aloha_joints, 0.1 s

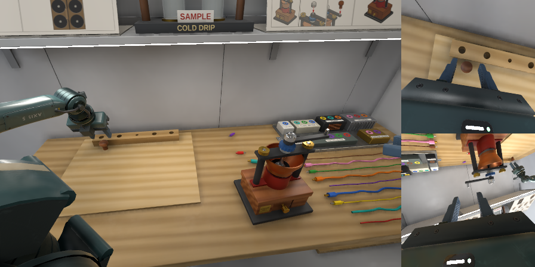R joints 81 54 -75 99 -58 38 -38, 546 -98 1025, 36 86 -37, -92 39 1, 40. L joints 92 100 -103 87 -105 55 34, 367 688 835, 35 31 -89, 66 -75 -1, 50. Torso joints 310. Base. Head 35 35. Camera 102 50 1254, 67 46 -58, 57 -82 0
[1.601, 1.754, -1.801, 1.523, -1.841, 0.957, 0.597, 0.45, 1.413, 0.944, -1.305, 1.735, -1.010, 0.664, -0.670, 0.36, 0.310, 0.000, 0.000, 0.000, 0.604, 0.618]

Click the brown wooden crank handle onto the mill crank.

[1.565, 1.737, -1.844, 1.512, -1.845, 0.883, 0.627, 0.45, 1.413, 0.944, -1.305, 1.735, -1.010, 0.664, -0.671, 0.36, 0.310, 0.000, 0.000, 0.000, 0.603, 0.618]
